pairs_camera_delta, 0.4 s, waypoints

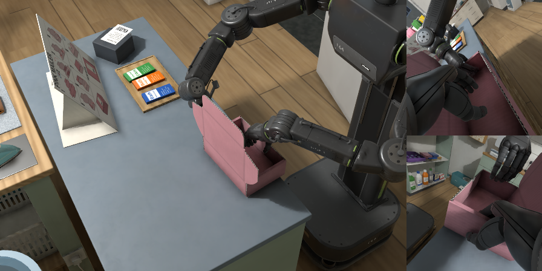R 82 -8 1616, 33 51 79, 54 59 -60, 4, tips 14 33 102, 18 49 105, 4 50 104, -10 50 102, -23 51 91. L 173 31 1480, 4 66 75, 65 55 -52, 36, tips 13 -15 104, 18 -64 105, 4 -64 105, -10 -64 102, -23 -65 92. Base. Camera 2089, -5 -66 -75

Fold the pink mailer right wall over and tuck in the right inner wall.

R: position x=-28 y=+13 z=-7 rotation rx=+0.3 ry=+3.9 rz=+3.9 grip=-4 thumb thumb_x=+2 thumb_y=+21 thumb_z=-10 index index_x=-2 index_y=-15 index_z=-7 middle middle_x=+0 middle_y=-5 middle_z=-2 ring ring_x=+0 ring_y=-3 ring_z=-1 little little_x=+1 little_y=-1 little_z=-1 | L: position x=-24 y=-43 z=-63 rotation rx=+2.7 ry=-14.1 rz=-5.2 thumb thumb_x=+0 thumb_y=+0 thumb_z=+1 index index_x=+0 index_y=+1 index_z=+0 middle middle_x=+0 middle_y=+0 middle_z=+0 | base forward=+0 left=+0 turn_left=+0.0
